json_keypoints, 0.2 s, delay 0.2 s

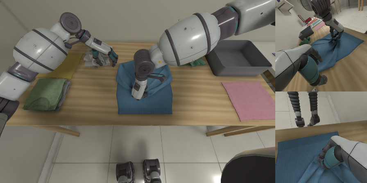R 505 -89 823, 31 -40 -86, -52 68 -51, 0, tips 19 49 153, 31 58 153, 7 63 154. L 701 134 905, 0 0 -100, 10 100 0, 57, tips 22 -19 153, 30 -97 154, 5 -96 155. Base. Head -6 60. Camera 200 -7 1382, 50 -5 -86, -11 -99 0
{"right": {"points": [467.6, -40.5, 926.3, 510.4, -95.6, 828.1, 499.9, -82.0, 817.9], "thumb": [19.1, 49.2, 153.0], "index": [30.8, 57.6, 153.3], "middle": [6.6, 63.5, 153.9]}, "left": {"points": [701.0, 134.5, 1024.6, 704.5, 172.7, 904.6, 696.9, 96.3, 904.7], "thumb": [21.6, -19.1, 153.0], "index": [30.2, -96.6, 154.1], "middle": [5.4, -95.9, 154.7]}, "base": [0.0, 0.0, 0.000], "head": [-0.106, 1.044]}

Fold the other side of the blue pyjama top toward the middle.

{"right": {"points": [469.5, -43.5, 929.2, 508.4, -93.8, 827.0, 497.6, -79.7, 817.9], "thumb": [23.1, 56.2, 149.0], "index": [29.8, 60.6, 153.3], "middle": [5.6, 69.5, 153.9]}, "left": {"points": [701.3, 134.6, 1024.7, 704.8, 172.7, 904.7, 697.3, 96.5, 904.7], "thumb": [21.6, -19.2, 153.0]}}
